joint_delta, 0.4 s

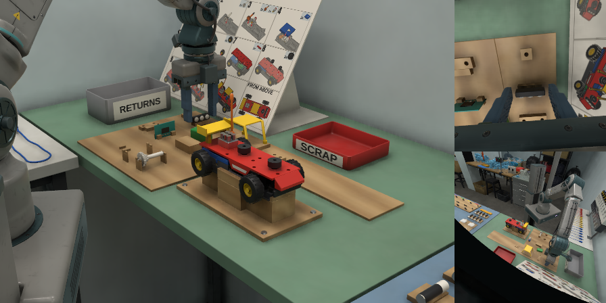R joints 19 47 -26 86 24 53 96, 532 -343 25, -1 1 -100, 52 -86 -1, 54. Torso joints 432. Base. Camera -752 -260 476, 92 -10 -39, -11 -99 -1

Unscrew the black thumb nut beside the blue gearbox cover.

R480454484537490510517500 B500500500
